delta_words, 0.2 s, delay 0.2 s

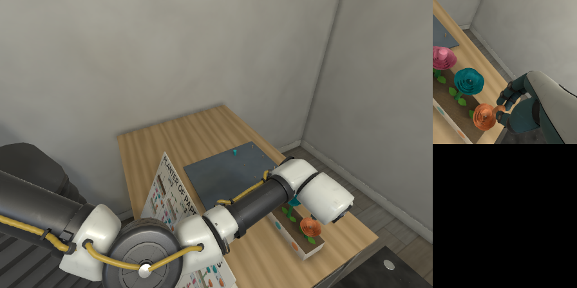R 251 514 313, 3 100 2, 71 -4 71, 6, tips 15 36 124, 24 58 125, 6 57 124, -10 43 56, -22 42 51. Base. Camera 697, -3 63 77, 100 5 0

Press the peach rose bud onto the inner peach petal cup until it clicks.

R down 37 near 1 tipaway 1 tipright 1 close 6t501513496i498490497m500494497r500500500l500500500 B500500500
